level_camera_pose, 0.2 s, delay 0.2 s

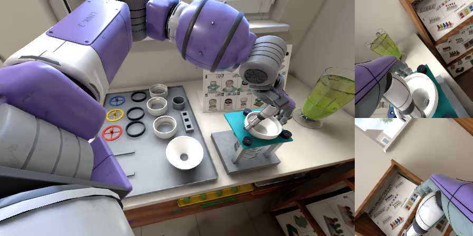R 331 406 -212, 61 0 79, 79 0 -61, 96, tips 15 -12 123, 21 106 124, 4 106 125, -13 107 122. L 265 320 278, -3 100 1, -98 -2 -21, 96, tips 15 12 123, 21 -99 125, 4 -100 125, -12 -96 122. Base. Head 50 46. Camera 500, 0 72 69, 100 0 0
R583602197561500579579500439096t500500500i500500500m500500500r500500500 L566580320497600501402498479096t500500500i500500500m500500500r500500500 B500500500 E500500

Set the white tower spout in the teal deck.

L566580320498600501402498479081t500482504i498509501m501507501r500502500
